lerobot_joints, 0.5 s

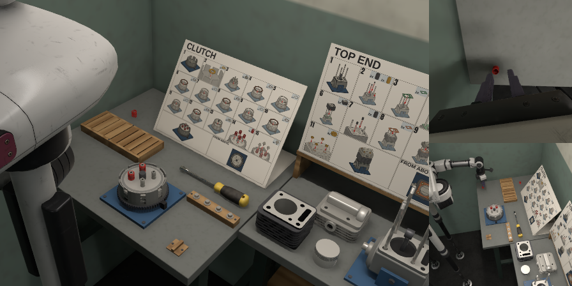R joints -103 85 94 119 -84 -89 -20, 547 294 861, 0 0 -100, 7 -100 0, 30. Torso joints 646. Base. Camera -182 -522 1643, 74 33 -59, 45 -89 6
{"j1.pos": -103.3, "j2.pos": 85.3, "j3.pos": 93.8, "j4.pos": 118.6, "j5.pos": -84.3, "j6.pos": -89.1, "j7.pos": -19.8, "grip.pos": 27, "t1.pos": 646.3, "forward.pos": 0.0, "left.pos": 0.0, "turn_left.pos": 0.0}

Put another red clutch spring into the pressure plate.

{"j1.pos": -103.7, "j2.pos": 84.4, "j3.pos": 95.2, "j4.pos": 117.2, "j5.pos": -82.6, "j6.pos": -88.1, "j7.pos": -18.2, "grip.pos": 27, "t1.pos": 646.5, "forward.pos": -0.1, "left.pos": 0.0, "turn_left.pos": 0.0}
